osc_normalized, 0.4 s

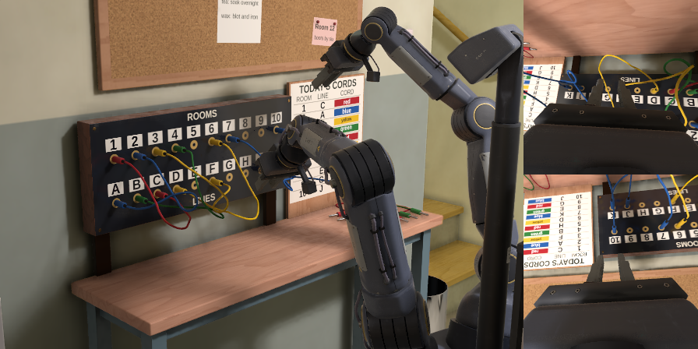R 523 -102 412, 76 -1 -65, 0 100 0, 26. L 484 129 201, 74 -19 -65, 25 97 0, 26. Base. Camera -695 1294 630, 70 -68 -24, -70 -72 0

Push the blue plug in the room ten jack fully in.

[-0.002, -0.004, 0.000, 0.000, 0.000, 0.000, 0.53, 0.000, -0.004, 0.001, 0.000, 0.000, 0.000, 0.52, -0.006, -0.528, 0.000]
